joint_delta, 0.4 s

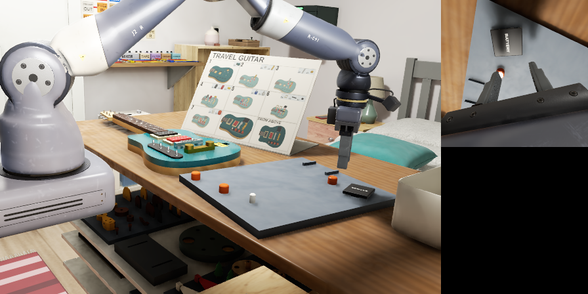R joints 26 63 46 -1 71 34, 616 -283 92, -1 0 -100, -87 -50 1, 52. Torso joints 526. Base. Camera -177 -809 354, 62 74 -26, 78 -63 4

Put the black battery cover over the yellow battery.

R522592377500531612500 B500500500
